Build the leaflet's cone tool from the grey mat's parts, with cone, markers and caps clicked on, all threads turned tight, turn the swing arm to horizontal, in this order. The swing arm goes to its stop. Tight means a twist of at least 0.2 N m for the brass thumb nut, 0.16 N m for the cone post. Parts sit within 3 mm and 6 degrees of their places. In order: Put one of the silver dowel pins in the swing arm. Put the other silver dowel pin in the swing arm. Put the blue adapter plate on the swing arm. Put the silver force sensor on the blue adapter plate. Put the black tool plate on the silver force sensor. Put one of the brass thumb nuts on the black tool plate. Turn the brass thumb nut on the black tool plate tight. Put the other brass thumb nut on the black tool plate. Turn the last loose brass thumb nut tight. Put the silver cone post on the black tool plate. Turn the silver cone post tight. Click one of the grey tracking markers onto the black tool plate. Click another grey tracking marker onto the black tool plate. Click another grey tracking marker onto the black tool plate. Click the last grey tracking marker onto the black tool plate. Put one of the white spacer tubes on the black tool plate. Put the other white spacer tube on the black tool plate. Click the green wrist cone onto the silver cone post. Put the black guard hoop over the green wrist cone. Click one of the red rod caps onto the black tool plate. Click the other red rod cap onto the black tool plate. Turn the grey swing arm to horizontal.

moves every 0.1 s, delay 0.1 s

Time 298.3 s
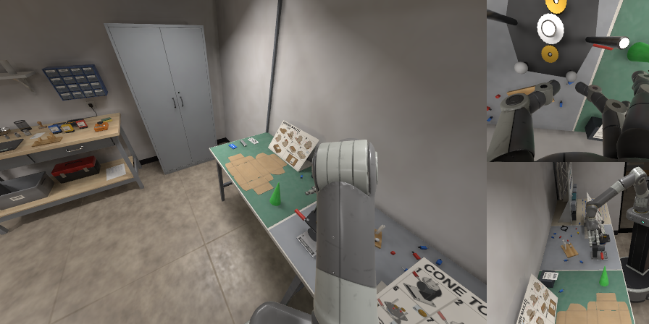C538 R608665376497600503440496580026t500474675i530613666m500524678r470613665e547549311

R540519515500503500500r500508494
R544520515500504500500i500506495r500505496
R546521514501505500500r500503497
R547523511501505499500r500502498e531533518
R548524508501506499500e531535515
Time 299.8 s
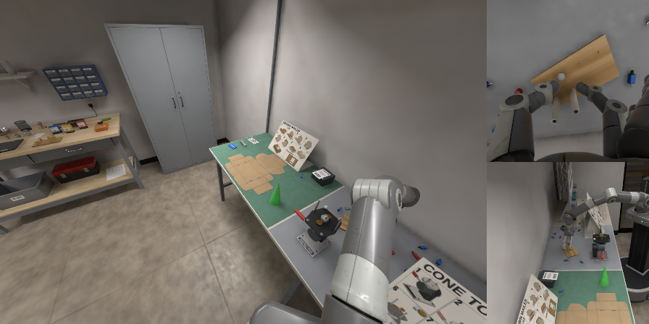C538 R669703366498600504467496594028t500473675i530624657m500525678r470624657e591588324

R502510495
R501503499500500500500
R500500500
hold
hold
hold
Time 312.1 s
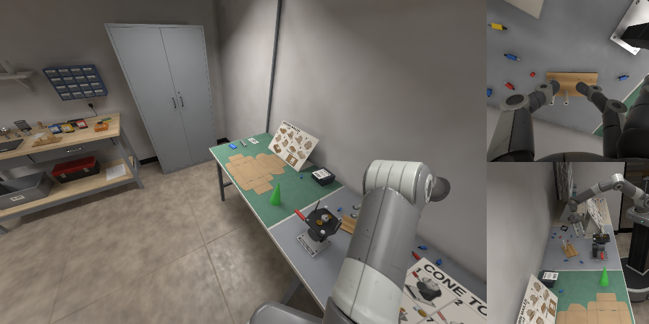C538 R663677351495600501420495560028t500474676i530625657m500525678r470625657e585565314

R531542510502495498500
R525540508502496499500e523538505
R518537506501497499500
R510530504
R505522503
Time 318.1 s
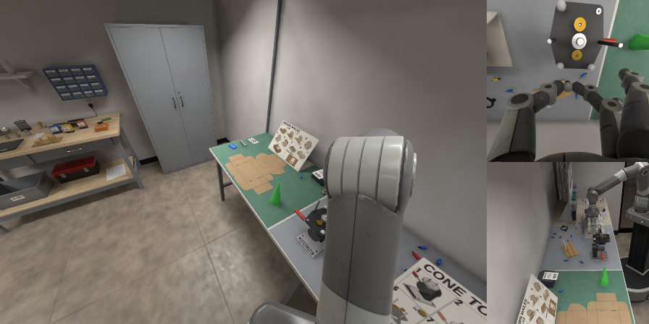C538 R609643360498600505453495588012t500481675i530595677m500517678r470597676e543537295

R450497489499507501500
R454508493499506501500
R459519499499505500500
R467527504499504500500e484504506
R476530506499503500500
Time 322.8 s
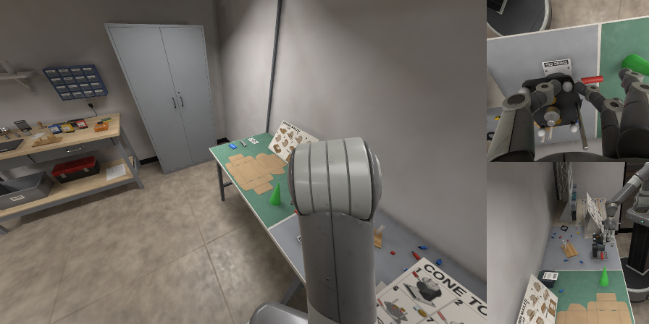C538 R575663359499600504468496595023t500476676i530595676m500521678r470598675e528537291

R501499499t500499500i500519488m500501500
R501489498i500513490m500501500r500514490
R503478498i500511491r500509493
R506467496r500506495
R511462493r500503497
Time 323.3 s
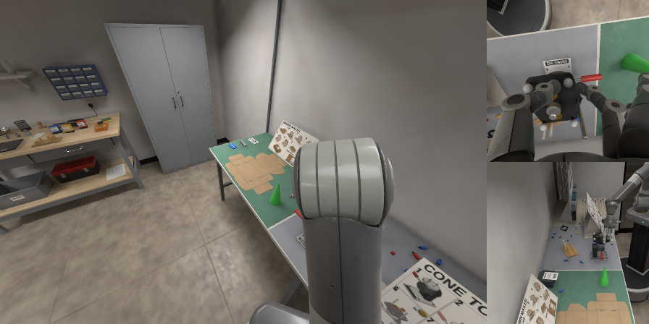C538 R576659358499600504468495595025t500475676i530620661m500523678r470621660e529535288

R519461493499501501500i500502498e510491482
R528464495e509495491
R536474501499502500500e508501506
R544485507e508508522
R550498512499502500500e510515536
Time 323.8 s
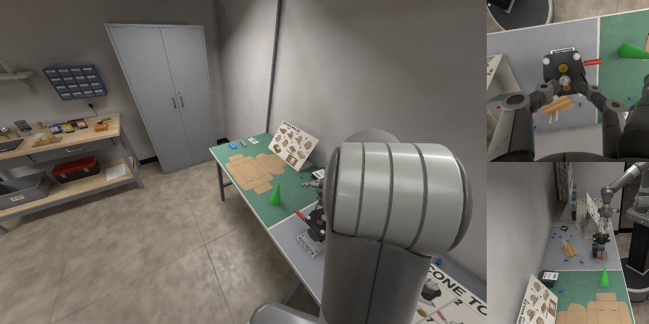C538 R588639356498600505470495595026t500475676i530624657m500523678r470624657e535531281

R553508515500503500500e515520543
R553517515500503500500e520523544
R552522513500503500500e525525541
R552526511501503499500e528527536
R551528510501503499500e530528531
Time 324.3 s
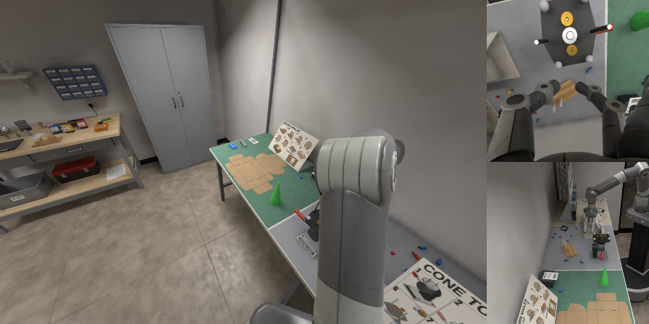C538 R616645363498600503474497597026t500475676i530624657m500523678r470624657e545542303

R549530510501503499500e533529528
R548531510e534530525
R548531510502502499500e535532522
R548532510502503499500
R547533510501503499500
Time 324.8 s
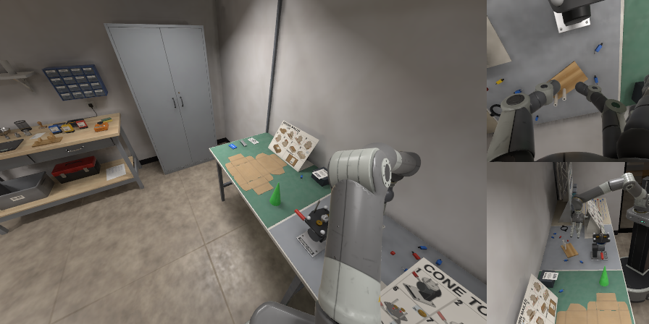C538 R644661368498600503479497598026t500475676i530624657m500523678r470624657e564560319

R547533510501502499500
R545533511502502499500
R543534510502502498500
R535533509501502498500
R527530507
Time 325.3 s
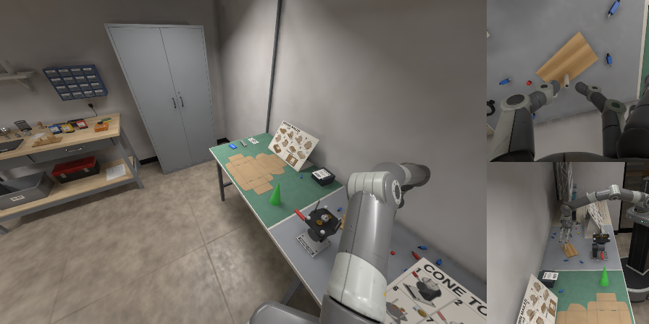C538 R669680373498600503484496599026t500475676i530624657m500523678r470624657e588583324

R518526505
R510521503e507518501
R503511502e502509503
R500503502
hold
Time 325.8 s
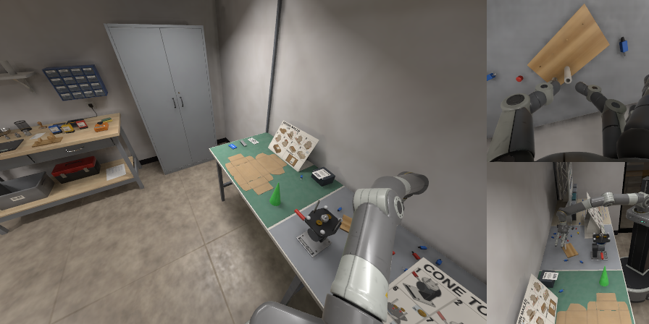C538 R678692375499600503485496599026t500475676i530624657m500523678r470624657e597597324

R500500500501501500500
hold
R500501500500500500500
R499506500
R499512500
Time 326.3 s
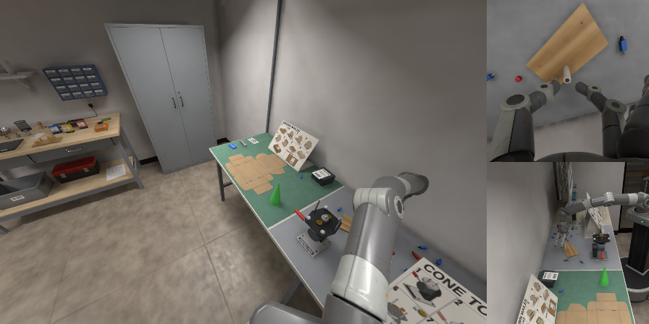C538 R678692375499600504485495599026t500475676i530624657m500523678r470624657e597597324

R500515500
R501514500
R500512500
R499509500
R500505500
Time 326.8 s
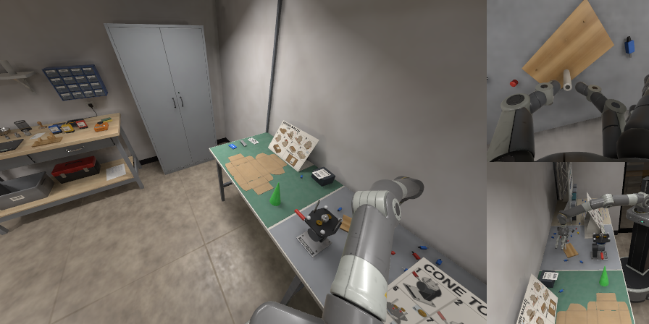C538 R678700375499600504485496599026t500475676i530624657m500523678r470624657e597601324

hold
hold
Rt500504500m500495500
Rt500505500m500494500
hold
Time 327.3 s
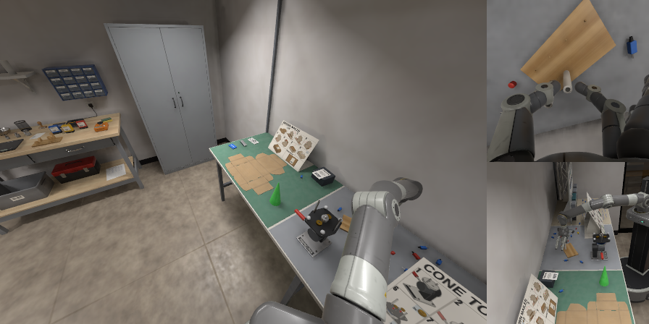C538 R678701375499600504485496599022t500476676i530624657m500522678r470624657e598601325

Rt500505500m500494500
Rt500505500m500494500
Rt500505500m500494500
Rt500503499i500499501m500493497r500499501
Rt500510495i500495504m500482491r500495505
Rt500517492i500493506m500473485r500493506
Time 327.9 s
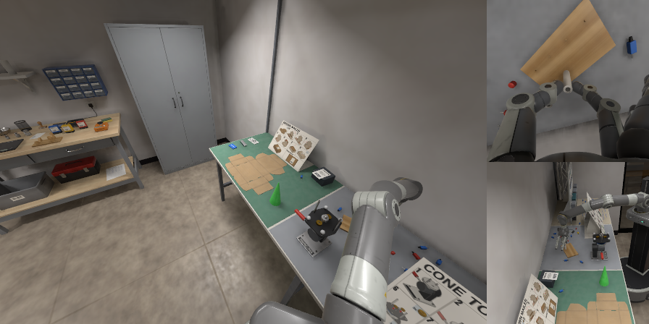C538 R678701375499600504485496599012t500481676i530624657m500516679r470624657e598601325

Rt500519491i500492506m500472485r500493506
Ri500492506m500472486r500492506
Ri500492506r500492506
Ri500492505r500492506
Ri500492505r500492505
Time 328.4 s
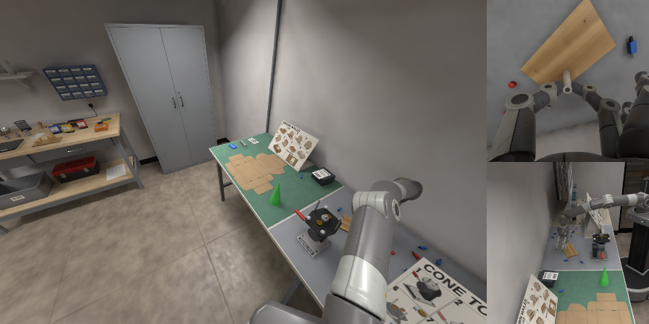C538 R678701375499600504485496599010t500482675i530614665m500514678r470614665e598601325

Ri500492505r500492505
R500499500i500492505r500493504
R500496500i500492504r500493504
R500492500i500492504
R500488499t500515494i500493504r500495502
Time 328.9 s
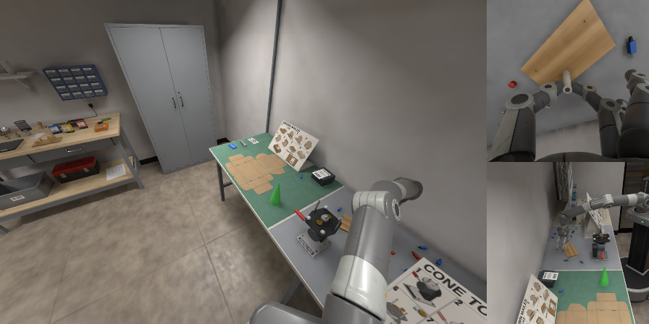C538 R678700375499600504485496599000t500485674i530602673m500508675r470603673e597601324

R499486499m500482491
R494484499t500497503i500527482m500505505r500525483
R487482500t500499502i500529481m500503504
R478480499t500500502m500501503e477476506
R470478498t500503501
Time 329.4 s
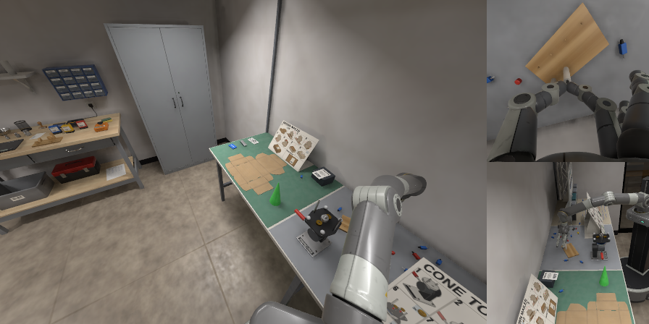C538 R675692375499600505485495599000t500485675i530616664m500508677r470617663e594594325

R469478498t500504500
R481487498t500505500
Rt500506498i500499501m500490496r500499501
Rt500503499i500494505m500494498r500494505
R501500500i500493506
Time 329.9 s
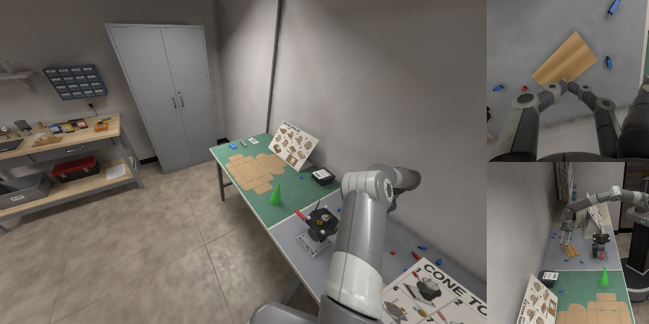C538 R664684374500600505485495599000t500488676i530625657m500508678r470624657e583582326

Ri500494505r500494505
R500500500i500496503r500496503 B500500500
R504502500t500498499i500499500m500500499r500499500
R508503500t500491499i500504496m500510499r500504496
R515508500t500487500i500508493m500516500r500508493
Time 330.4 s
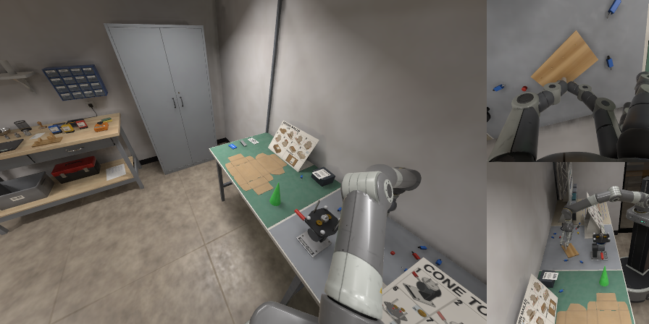C538 R665685374499600504485496599000t500487676i530617664m500507678r470616664e584583326

R520511501t500488500m500515500
R522510501
R519506501
R512508501t500499500m500501500
R506512500
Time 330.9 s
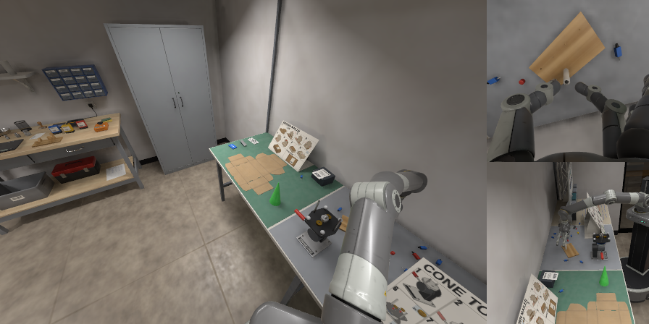C538 R675689375499600504485496599026t500474676i530624657m500523678r470624657e593592325

R502509500
hold
hold
hold
hold
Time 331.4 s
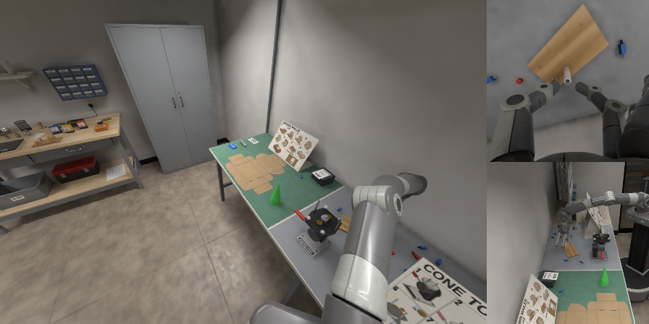C538 R676692375499600504485496599026t500474676i530624657m500524678r470624657e595595324

R501506501
R501513501
R501516500
R500515500
R499512500
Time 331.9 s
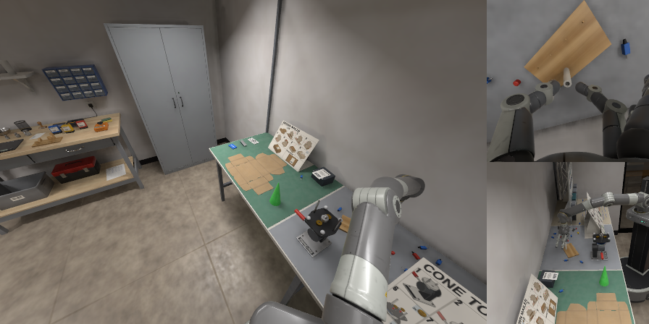C538 R677697375499600504485496599026t500474676i530624657m500524678r470624657e596597324

R500509500
hold
R500501500
Rt500504500m500496500
Rt500505500
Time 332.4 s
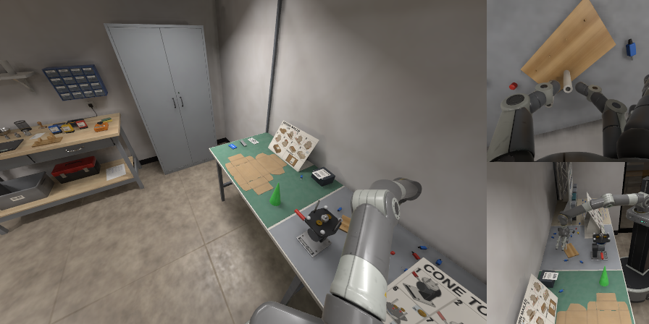C538 R677701375499600504485496599026t500474676i530624657m500524678r470624657e596600325

Rt500505500m500495500
Rt500505500m500495500
Rt500505500m500495500
Rt500505500m500495500
Rt500501500m500499500
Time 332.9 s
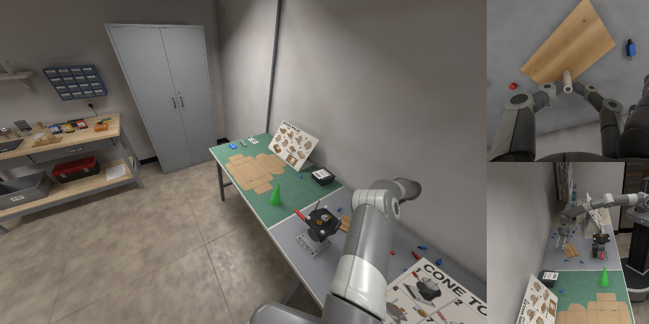C538 R677701375499600504485496599014t500480676i530624657m500518678r470624657e596600325

Rt500507497i500497503m500489495r500497503
Rt500513494i500494505m500478490r500495505
Rt500518492i500493506m500472486r500493506
Rt500517492i500492506r500492506
Rt500518492i500492506m500472487r500492506
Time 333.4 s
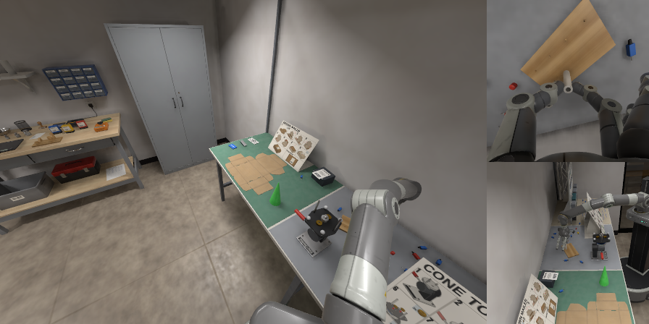C538 R677701375499600504485496599010t500482675i530620661m500516677r470620661e596600325

Ri500492506r500492506
Ri500492505r500492505
Ri500492505r500492505
R500499500i500492505r500492505
R500496500i500492505r500492505
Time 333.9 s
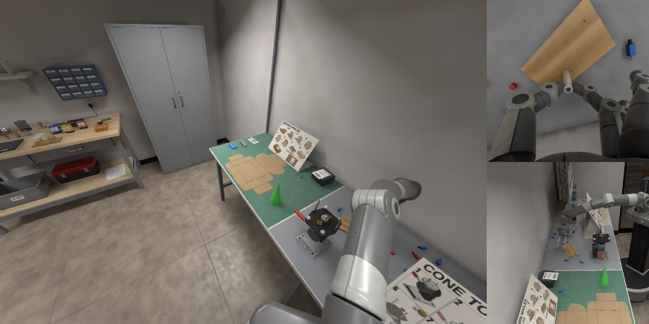C538 R677701375499600504485496599009t500483675i530608669m500515677r470607670e596600325

R500492500i500492504r500492504
R500489500i500493503r500495502
R500486500
R500484500i500496502r500496501e496495501
R498483500
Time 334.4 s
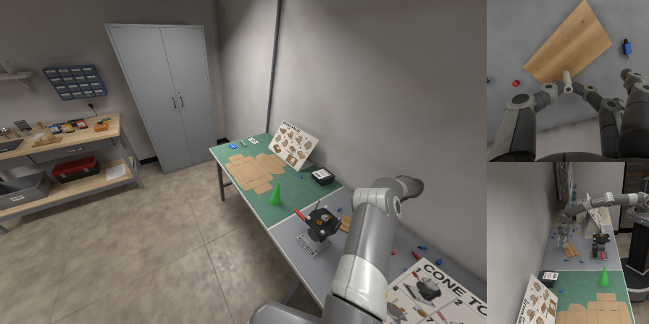C538 R677696375499600504485496599009t500483675i530597675m500515677r470598675e596597324

R493482500
R487480498
R476478498
R466476498
R458472498
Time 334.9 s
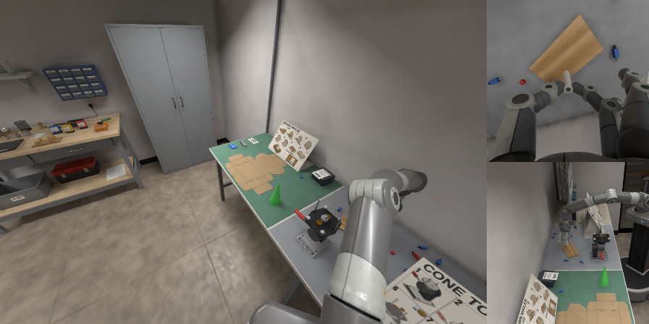C538 R671686375499600505485495599009t500483675i530594677m500515677r470594676e588587325

R454469497
R453467496e458464495
R453466496
R453466497
R454465497
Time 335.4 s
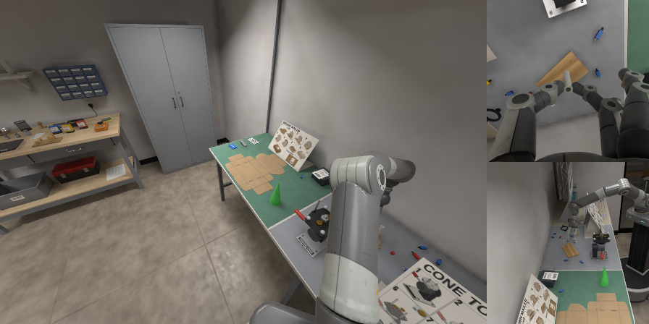C538 R646669373500600505485495599009t500483675i530594677m500515677r470594676e566565322

R454464497
R454465497e465474480
R454465496e467477478
R454464497e470477475
R455463497
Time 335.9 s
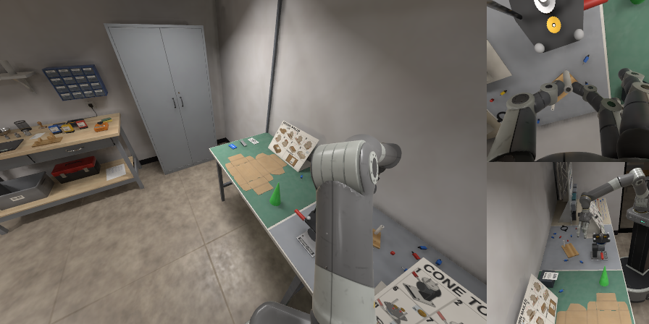C538 R620649371500600505485495599009t500483675i530594677m500515677r470594676e546549311

R455464497
R457465497
R461466498
R467471498
R473477499e490493483
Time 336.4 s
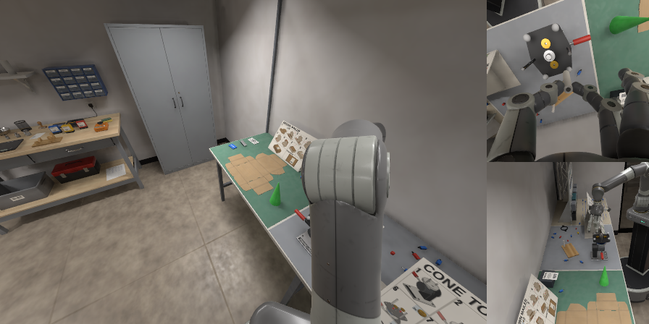C538 R597630370500600505485495599009t500483675i530594677m500515677r470594676e534537294

R479487499
R484497500
R493500500
R499500500
hold
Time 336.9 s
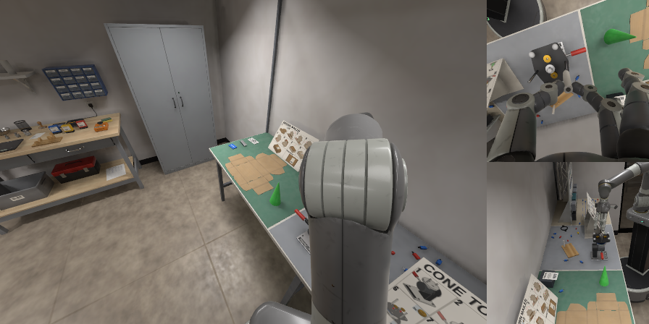C538 R586624369500600505485495599009t500483675i530594677m500515677r470594676e531534287

hold
R500505499501500500500
R500509499503500501500
R500509499
R501508499
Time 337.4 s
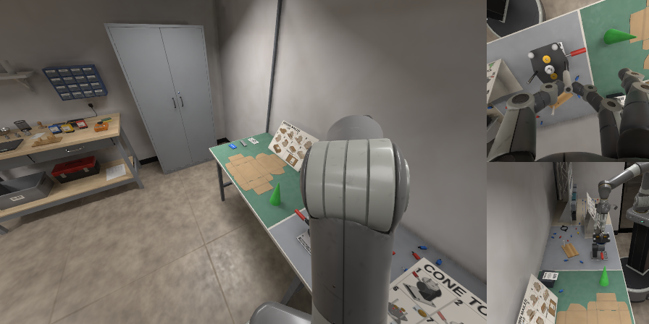C538 R586626369499600506485494599009t500483675i530594677m500515677r470594676e531534287

R500508500
R499507501
R500506500
R500505499
R500503500
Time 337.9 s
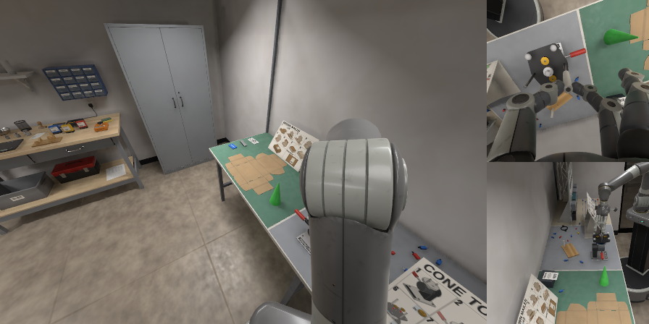C538 R586630369499600507485493599009t500483675i530594677m500515677r470594676e531534288

hold
R500500500
hold
R500501500
R500505500
R500510500
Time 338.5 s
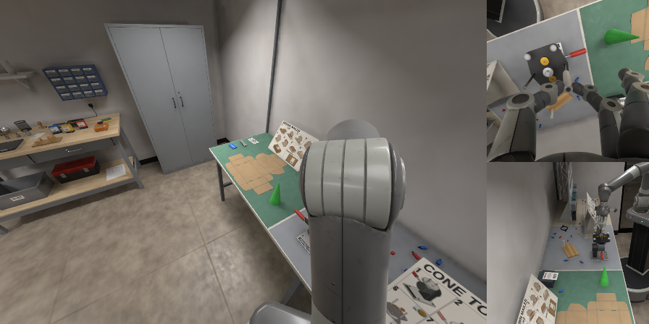C538 R586632369499600507485493599009t500483675i530594677m500515677r470594676e531534288

R500514500
R500517500
R500518500
R500519499e495505508
R500519499
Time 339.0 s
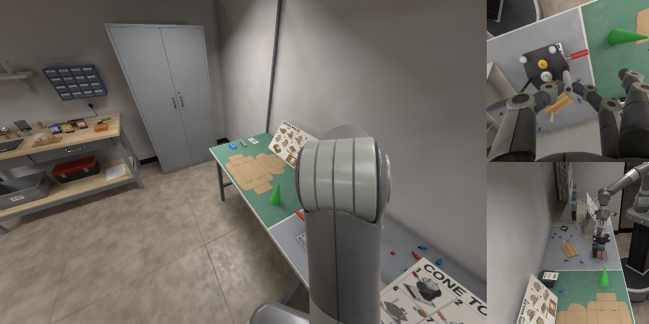C538 R586640369498600507485493599009t500483675i530594677m500515677r470594676e531536291

R500519500
R501518500
R500516500
R500513500
R500509500
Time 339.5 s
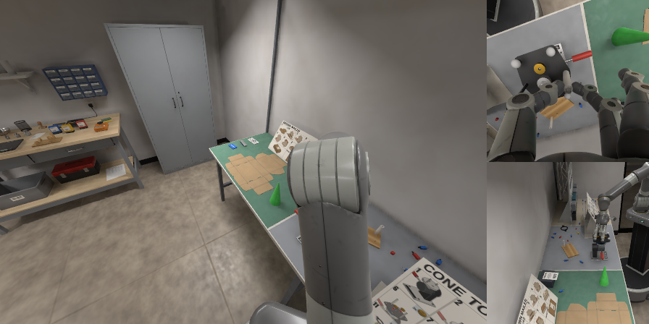C538 R586650369498600507485493599009t500483675i530594677m500515677r470594676e530539296

R500504499
R500501499
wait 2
Rt500509497m500485494
Rt500501500m500499500
Rt500498500m500501500
Rt500497500m500502500
